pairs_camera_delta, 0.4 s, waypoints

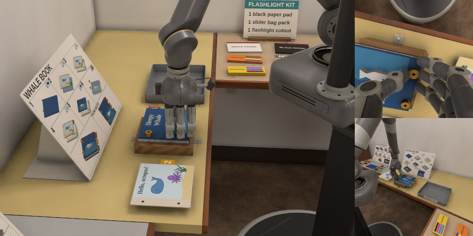R 6 32 1343, 1 85 52, 9 52 -85, 16, tips 0 -20 175, 30 14 177, 0 19 178, -30 14 177. Base. Camera 804, -1 -85 -52

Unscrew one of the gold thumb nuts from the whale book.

position x=+1 y=+1 z=+0 rotation rx=-0.8 ry=-41.1 rz=-25.0 grip=+1 thumb thumb_x=+0 thumb_y=-1 thumb_z=+0 index index_x=+0 index_y=+1 index_z=+0 middle middle_x=+0 middle_y=+0 middle_z=+0 ring ring_x=+0 ring_y=+1 ring_z=-1 | base forward=+0 left=+0 turn_left=+0.0
